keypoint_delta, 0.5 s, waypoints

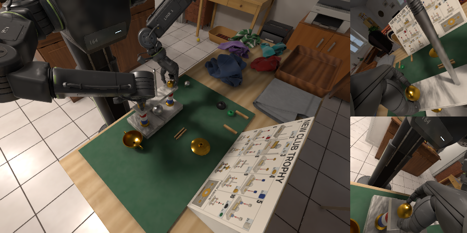R -120 478 426, 0 100 0, -28 0 96, 22, tips 12 16 104, 13 63 106, 5 37 62, -8 34 55, -18 33 50. L -8 478 555, 0 100 0, -95 0 32, 22, tips 13 -16 104, 13 -63 105, 5 -36 62, -9 -34 55, -18 -33 50. Base. Camera 657, 2 79 61, 100 -3 0

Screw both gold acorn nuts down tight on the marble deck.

R499500499492501522509501480t501510498i501486498m500500499r500500499l500500499 L500500500521500495479500505t502480496i502520495m500500497r500500497l500500499 B500500500
